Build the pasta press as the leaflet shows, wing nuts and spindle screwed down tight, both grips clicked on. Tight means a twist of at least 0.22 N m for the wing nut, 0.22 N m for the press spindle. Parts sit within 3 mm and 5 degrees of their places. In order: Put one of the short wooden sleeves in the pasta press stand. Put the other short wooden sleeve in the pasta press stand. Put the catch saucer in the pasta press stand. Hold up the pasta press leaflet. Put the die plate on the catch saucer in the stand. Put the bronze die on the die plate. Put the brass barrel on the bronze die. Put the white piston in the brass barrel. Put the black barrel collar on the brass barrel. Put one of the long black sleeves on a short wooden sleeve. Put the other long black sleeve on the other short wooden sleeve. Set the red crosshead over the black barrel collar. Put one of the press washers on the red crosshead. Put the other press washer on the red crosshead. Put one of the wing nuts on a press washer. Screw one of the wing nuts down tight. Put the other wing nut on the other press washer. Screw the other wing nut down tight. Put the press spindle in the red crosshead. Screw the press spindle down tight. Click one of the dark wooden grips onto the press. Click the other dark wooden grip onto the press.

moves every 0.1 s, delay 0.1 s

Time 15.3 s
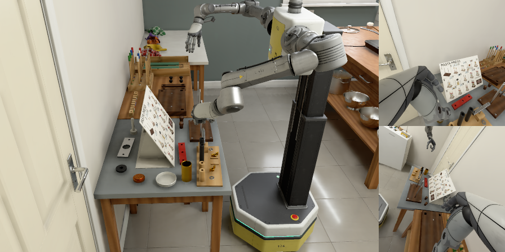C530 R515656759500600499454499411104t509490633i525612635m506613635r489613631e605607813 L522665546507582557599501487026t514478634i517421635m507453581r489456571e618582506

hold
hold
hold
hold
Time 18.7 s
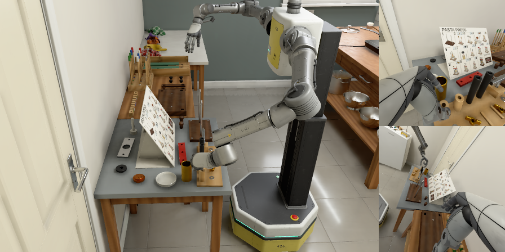C530 R514656758500600500454500411104t509490633i525612635m506613635r489613631e605606812 L521725545507582557599500487026t514478634i517421635m507453581r489456571e606626508

L501518500
L501515500
L501511500
L501506500500500500500
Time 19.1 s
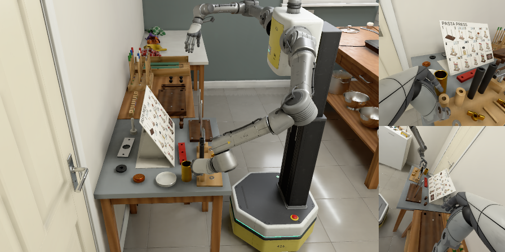C530 R514656758500600500454500411104t509490633i525612635m506613635r489613631e605606812 L521732545508582557599500487026t514478634i517421635m507453581r489456571e605633510

hold
hold
hold
Lt500497500i499502500
Lt501495500i500504500
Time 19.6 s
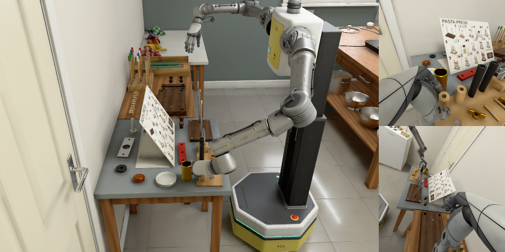C530 R514656758500600500454500411104t509490633i525612635m506613635r489613631e605606812 L521734545508582557599500487026t514478634i517421635m507453581r489456571e605634510

hold
Lt501496500i500504500
Li500503500
Lt500497500i499503500
Li499504500
